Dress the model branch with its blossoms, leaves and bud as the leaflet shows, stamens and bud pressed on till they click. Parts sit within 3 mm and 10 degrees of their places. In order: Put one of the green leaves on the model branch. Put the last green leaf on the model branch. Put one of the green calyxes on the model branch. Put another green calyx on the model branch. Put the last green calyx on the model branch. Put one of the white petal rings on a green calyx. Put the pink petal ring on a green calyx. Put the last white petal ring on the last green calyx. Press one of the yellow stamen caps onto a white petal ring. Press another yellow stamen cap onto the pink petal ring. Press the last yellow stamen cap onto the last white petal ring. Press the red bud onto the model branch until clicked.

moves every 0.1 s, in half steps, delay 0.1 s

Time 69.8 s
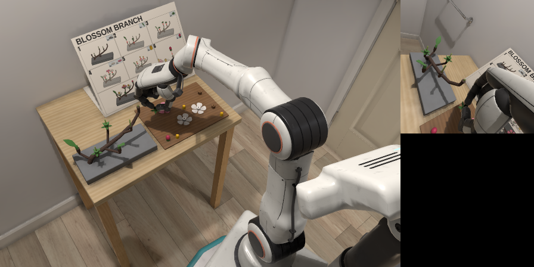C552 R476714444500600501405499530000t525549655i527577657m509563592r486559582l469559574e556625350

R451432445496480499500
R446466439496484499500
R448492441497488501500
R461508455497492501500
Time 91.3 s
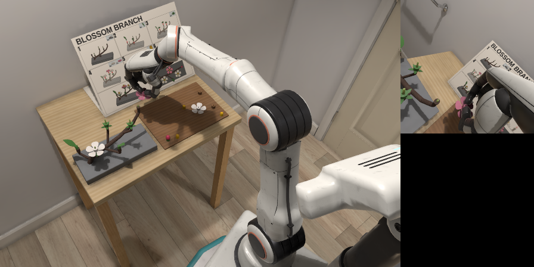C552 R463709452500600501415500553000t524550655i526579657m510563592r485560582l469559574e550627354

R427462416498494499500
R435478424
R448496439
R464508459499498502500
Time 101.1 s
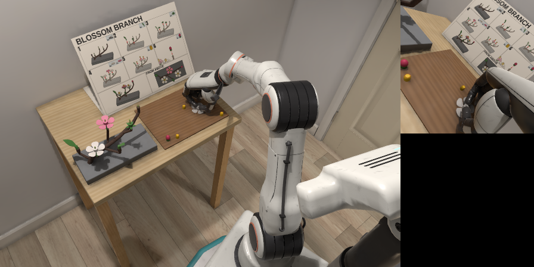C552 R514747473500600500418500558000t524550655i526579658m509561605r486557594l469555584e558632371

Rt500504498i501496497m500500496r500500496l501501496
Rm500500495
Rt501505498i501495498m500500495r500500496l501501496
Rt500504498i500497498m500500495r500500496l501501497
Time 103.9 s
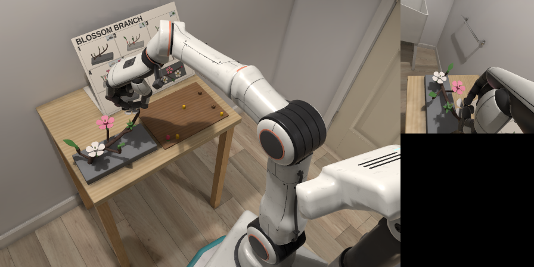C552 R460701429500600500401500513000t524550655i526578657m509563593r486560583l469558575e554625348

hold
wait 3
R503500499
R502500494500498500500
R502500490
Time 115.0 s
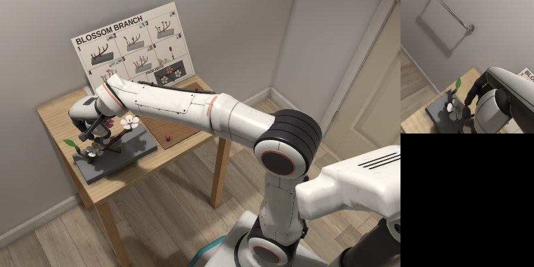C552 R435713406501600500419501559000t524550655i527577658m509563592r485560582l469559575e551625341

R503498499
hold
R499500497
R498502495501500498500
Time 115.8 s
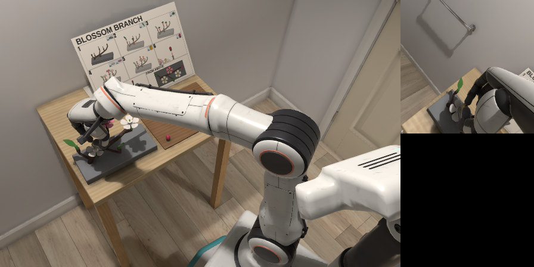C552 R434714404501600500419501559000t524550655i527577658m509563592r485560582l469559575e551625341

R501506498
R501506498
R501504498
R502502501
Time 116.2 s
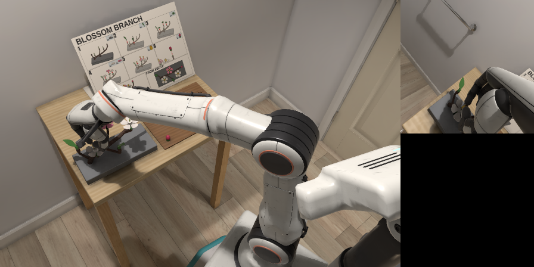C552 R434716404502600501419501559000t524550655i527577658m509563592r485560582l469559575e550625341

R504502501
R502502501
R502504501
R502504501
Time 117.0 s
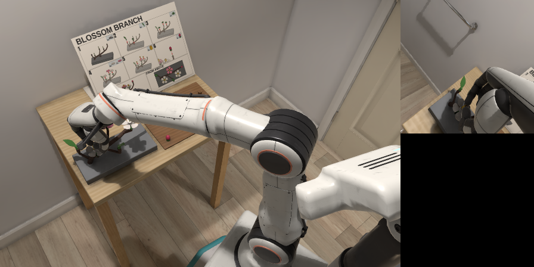C552 R434718404502600501419501559000t524550655i527577658m509563592r485560582l469559575e550625342

hold
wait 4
R504504501
R504510501
R503514499
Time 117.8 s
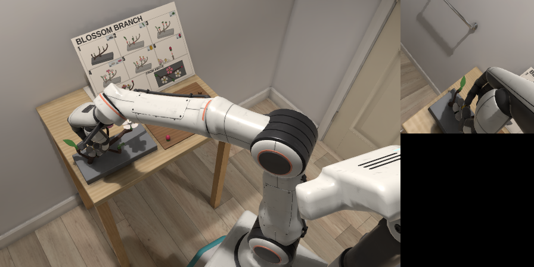C552 R434718404502600502419500559000t524549655i527576657m509563592r485560582l469559575e550625342

R503518499
R503520499
R503520499
hold
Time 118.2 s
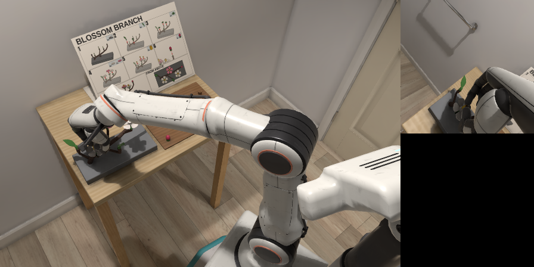C552 R434719404501600502419500559000t524549654i527576656m509563592r485560582l469559575e550625342

R504516500
R504510501
R502502501
R503496499
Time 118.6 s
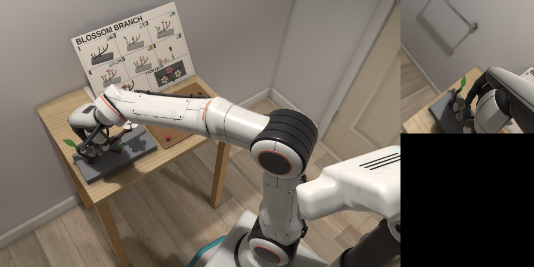C552 R434719404501600502419500559000t524549654i527576657m509563592r485560582l469559575e550625342

R503492499
R502492501
Rt502506498r500500499l501500499
hold
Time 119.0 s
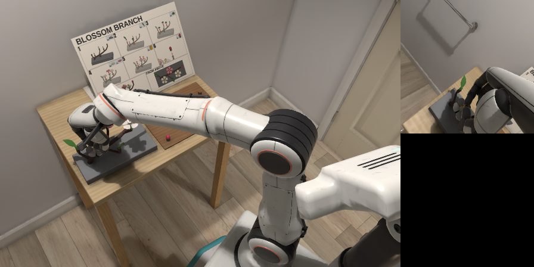C552 R434718404502600501419501559000t524550655i527576657m509563592r485560582l469559574e550625342

hold
R502496501t501504498i500497499
R503498499t500501499i500499499
Rt500499500i500501500l500500501
Rt500498500i500502500
R502498501t500497500i500502500
R504496501t500495500i499508500m500500503r500499502l501498503
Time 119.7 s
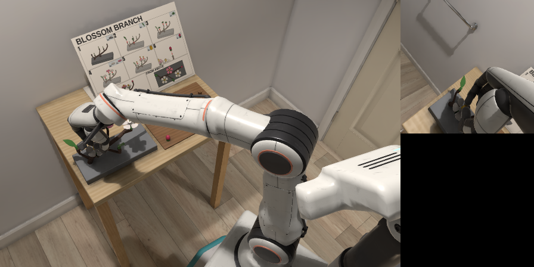C552 R434718404502600502419501559000t524549656i526577657m509563592r486560581l469559574e550625342

R504484501t500491500i498513499m500499508l501498505
R507470505t500490501i498514499m499500509r500498509l500500505
R522452521t500495500m499500508l500500504
R541440539t500500499i500503500m500499505r500500505
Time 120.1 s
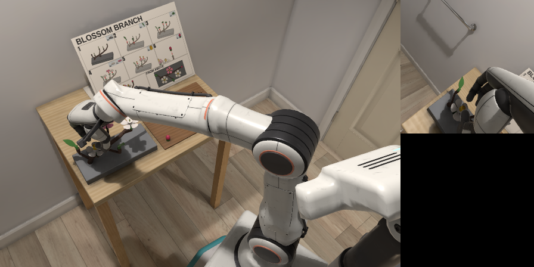C552 R435715405502600502419500559015t524540656i525590657m509562599r486558585l469557579e551625341

R559440559m500500503r500500503l501500502
R572452575m500500502r500500503l501500502
R581474585498500499500
R584492588m500500501l500499501
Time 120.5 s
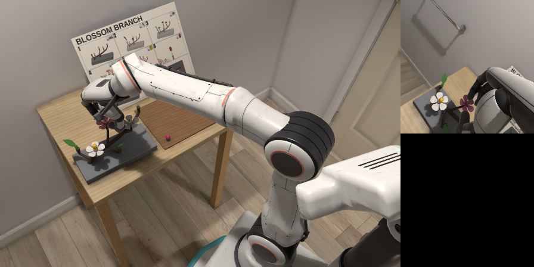C552 R449702419501600502419500559017t524540655i525594657m509562605r486558593l469557582e557624340

R583512585498500499500l500499501
R581528585500498500500
R578542581l501499501
R577550579500500500500
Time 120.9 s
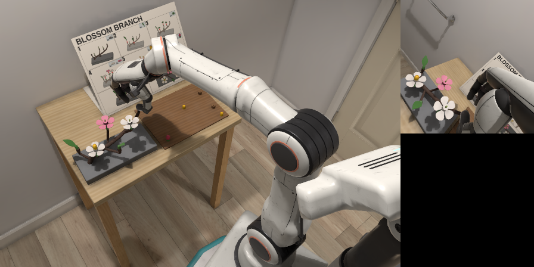C552 R464705436501600500418500558016t524540655i525594657m509562605r486558593l469556584e557624342

R576556576
R576558576
R574560575
R574560575502500501500
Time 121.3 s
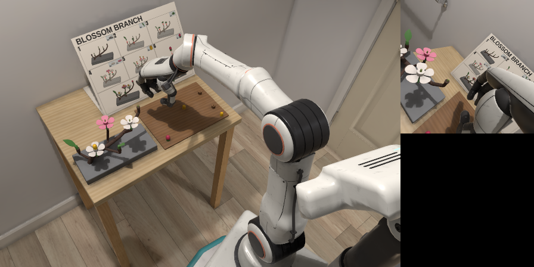C552 R481717453500600500418501558016t524540655i525594657m509562605r486558593l470555584e556626351

R569562571
R565564566
R553562552
R536556535
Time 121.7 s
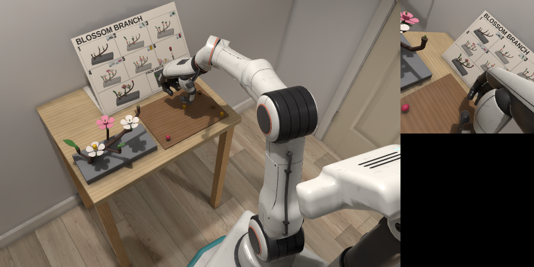C552 R496731469500600499418500558016t524540655i525594657m509562605r486558593l470555584e555629364

R519544518
R508530507
R502512501502500501500
hold
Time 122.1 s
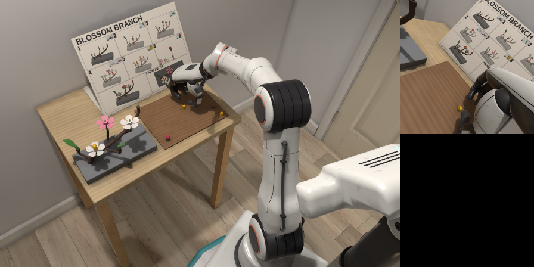C552 R501741475500600500418500558016t524540655i525594657m509562605r486558593l470555584e555632371

hold
R499498497
hold
R500500496
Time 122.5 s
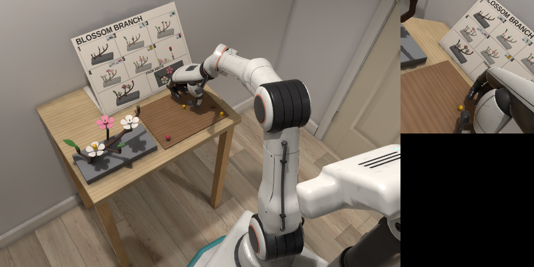C552 R501741475500600500418500558016t524540655i525594657m509562605r486558593l470555584e555632371

R498500495
R499498497
hold
hold
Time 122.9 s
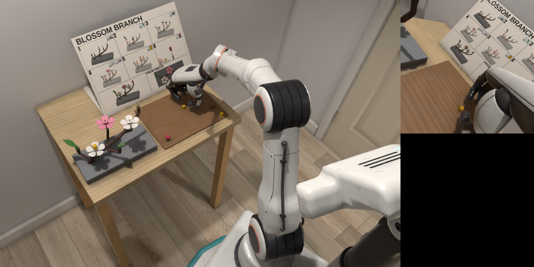C552 R501742475500600500418500558016t524540655i525594657m509562605r486558593l470555584e554632371

hold
R499506497t500505500i500495500
R498514495
R498520495i500495500
R499518497t500502500i501495500
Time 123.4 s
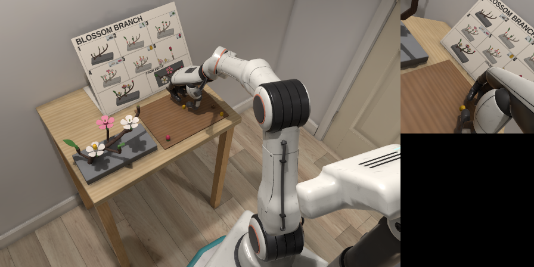C552 R501745474500600500418500558010t524544655i525589657m509562605r486558593l470555584e554633372

R501512498i501495500
R501506498t500502500i501495500
R501502498t500503500i500495500
Rt500504500i500495500
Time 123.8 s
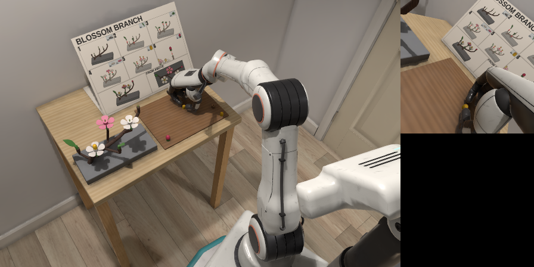C552 R501747474500600500418500558005t524546655i526584657m509562605r486558593l470555584e554633373

Rt500504500i500494500
Rt500504500i501494500
Rt500504500i501494500
Rt500500499i500498499
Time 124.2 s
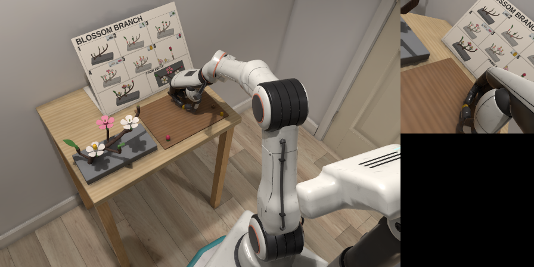C552 R500747474500600500418500558000t524550656i526578658m509562605r486558593l470555584e554633373

Rt500502498i500497497m500500498r500500498l500500499
Rt501503497m500500495r500500496l501501496
Rt501505498i501496498r500500496
Rm500500495r500500496l501501496
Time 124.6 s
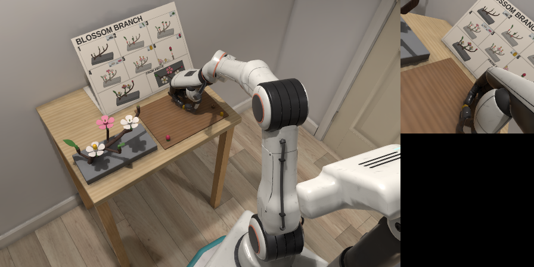C552 R500747474500600500418500558000t524550654i526577657m509562601r486557590l470556581e554633373

Rm500500496r500500496l501501497
Rm500500496r500501496l500501497
Rm500500496r500501496l500501497
Rm500500496r500501496l500501497
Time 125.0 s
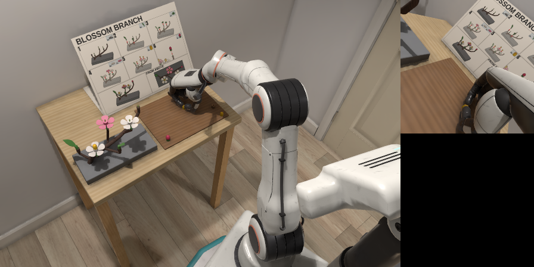C552 R500747474500600500418500558000t525550655i526577657m509562596r486558585l470558577e554633373

R501490498
R499476497m500501497r499502498l500501498
R487456489
R468436473500502500500
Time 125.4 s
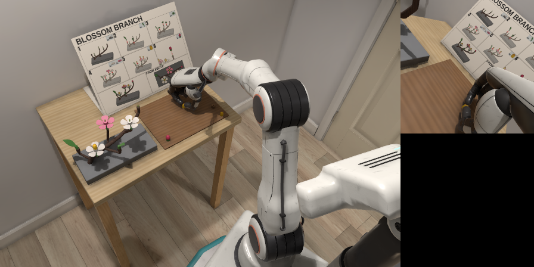C552 R499742473500600500418500558000t525550655i526577657m509563591r486560582l469559574e554632370

R451422455500504500500
R438414444501504498500
R430410441499506497500
R427408440498506499500
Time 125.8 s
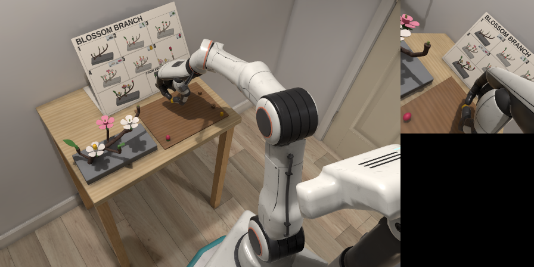C552 R488726464500600501420500560000t525550655i526577657m509563591r485560582l469559574e554628360

R426408437500506500500
R424410435500508500500
R424420435498508499500
R419430431498506499500
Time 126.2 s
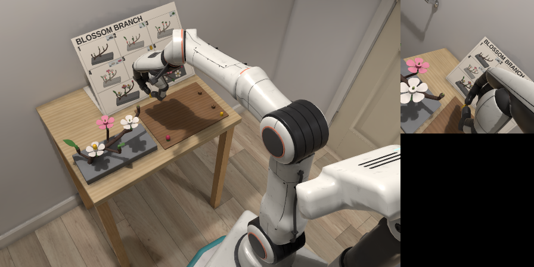C552 R470705448500600501424500565000t525550655i526577657m509563591r485560582l469559574e555625347

R413448426499506502500
R409474424499506502500
R418504430500504500500
R429522439500504500500
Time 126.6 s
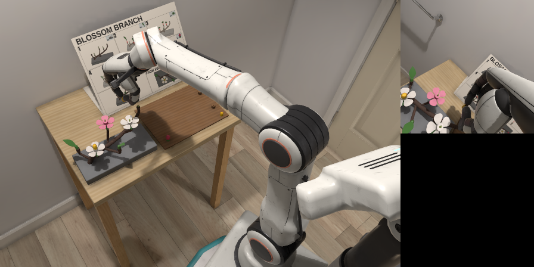C552 R450699432501600501427500569000t525550655i526577657m509563591r485560582l469559574e553625344

R449528455
R468526473
R486518486
hold
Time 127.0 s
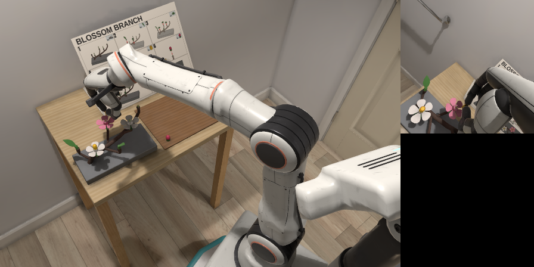C552 R442704425501600501428500570000t525550655i526577657m509563591r485560582l469559574e550625345

hold
hold
R502500501499500502500
hold
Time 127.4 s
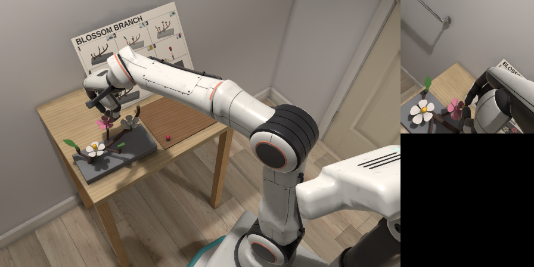C552 R442704425500600500428500569000t525550655i526577657m509563591r485560582l469559574e550625345

R501500498500500500500
R498502495501500498500
R496502494
R496502494
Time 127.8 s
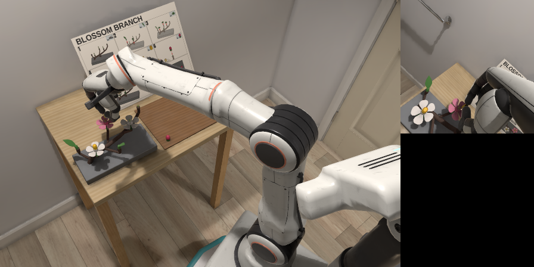C552 R441705425501600501428500569000t525550655i526577657m509563591r485560582l469559574e550625345

R496504494
R497506497
R499506497
R501504498
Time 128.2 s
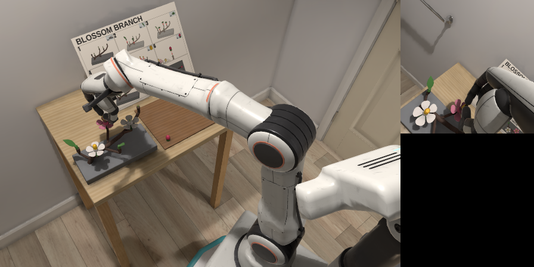C552 R440706424501600501428500570000t525550655i526577657m509563591r485560582l469559574e549626345

R503504499
R502502501
R502502501
R502502501
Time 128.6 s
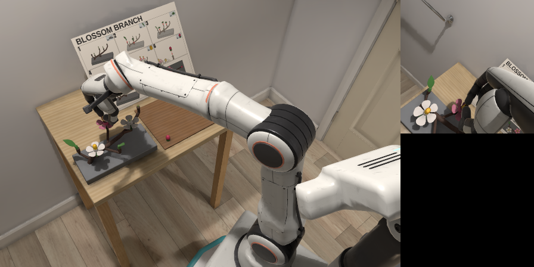C552 R440708424501600501428500569000t525550655i526577657m509563591r485560582l469559574e549626345

R502504501
R503504499
R501504498
R501502498
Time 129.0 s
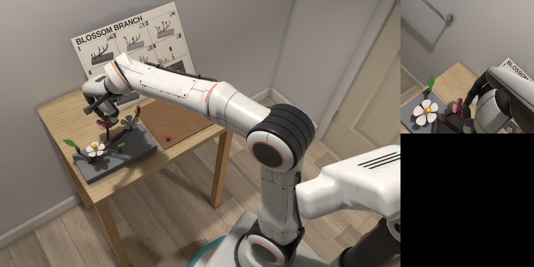C552 R440709424501600501428500569000t525551655i526577657m509563591r485560582l469559574e549626345

hold
hold
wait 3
R504498500
hold
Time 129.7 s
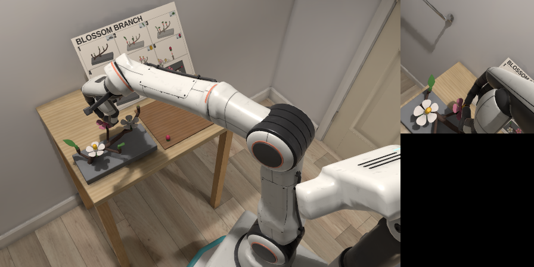C552 R440709424501600501428500569000t524551655i526577657m509563591r485560582l469559574e549626345

hold
hold
R503504499
R503510499
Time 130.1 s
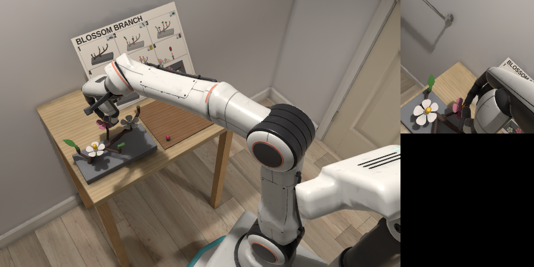C552 R440709424501600501428500569000t525551655i526577657m509563591r485560582l469559574e549626345

R503512499
R503516499
R503518499
hold
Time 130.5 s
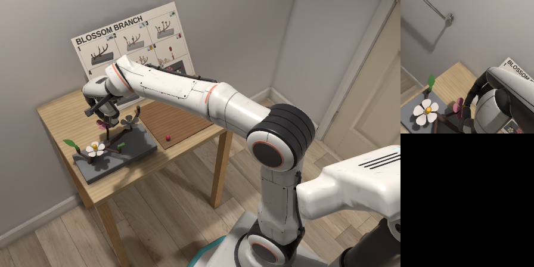C552 R440710424500600501428499569000t524550654i527577656m509563591r485560582l469559574e549626345

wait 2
R503508499
R503500499
R504494500
R504490500
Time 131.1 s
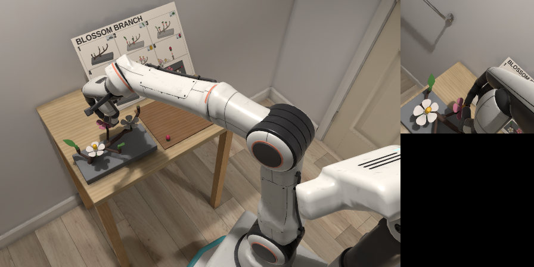C552 R440710424501600501428500569000t525551655i526578657m509563591r485560582l469559574e549626345

R503492499
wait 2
R503496499500500500500t501502499i500498499
R504498501t500500499i500500499
Rt500499500i500501500
Rt500498500i500502500
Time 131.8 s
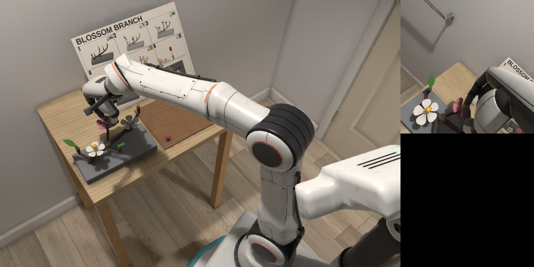C552 R440710424501600500428500569000t525551655i526578657m509563591r485560582l469559574e549626345

R503498499t500497500i500503500
R503496499t500496500i500503500
R508488501t500492500i499510500m500499506r500498504l500499502
R517480506t499489501i498513500m500499510r501497505l501496505
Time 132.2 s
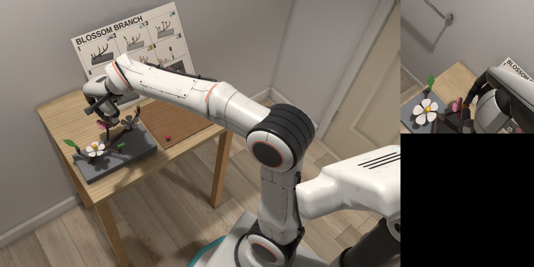C552 R441709424501600500428500569004t525547655i526582657m509563591r485560582l469559574e549626345

R540474518500498500500t499494500m500499510r501496506l500498504
R566474529500496500500m500500507r500498505
R592474539498494499500m500500504l501500502
R607478545498492499500r500500503l501500502
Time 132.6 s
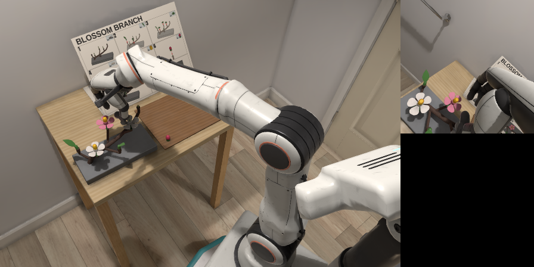C552 R449705428501600501427500568017t524539655i524594657m509562603r486556589l469556578e553625343

R612490549499490502500m500500502l501500502
R612506549500490500500r500501502l500500502
R610524549499490497500r500501502l500500502
R608536548499490497500l500500503
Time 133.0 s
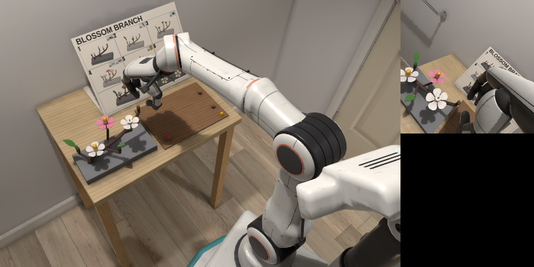C552 R473703438500600501422499563017t524540655i524594657m509562605r486556592l470556581e561624339

R604548546498490499500
R602554546498488499500
R599558544501488498500l501499501
R599560542501490498500
